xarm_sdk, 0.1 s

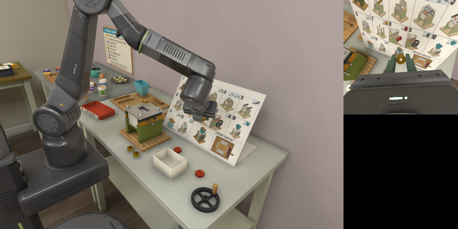R 493 -307 1038, 62 35 -70, 49 -87 1, 26. Base. Camera -84 -776 1431, 59 66 -47, 76 -66 2
arm.set_servo_cartesian([492.8, -306.9, 1038.3, 179.4, -45.2, 29.9])
arm.set_gripper_position(204)
base.move(0.0, 0.0, 0.0)

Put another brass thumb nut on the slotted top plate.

arm.set_servo_cartesian([476.5, -255.9, 1042.9, 179.7, -45.2, 30.0])
arm.set_gripper_position(0)
base.move(-0.1, 0.1, 0.0)
